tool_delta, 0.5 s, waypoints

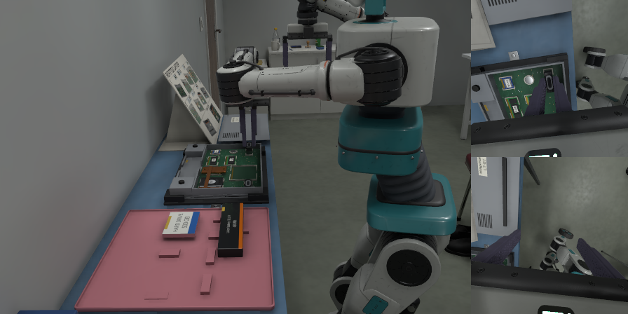R 232 284 1538, 0 100 0, 100 0 -4, 128. L 23 446 1317, 0 100 0, 100 0 -4, 17. Base. Camera 503, -1 35 94, 100 4 0

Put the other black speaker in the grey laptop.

R500500500 L499499507500500500490
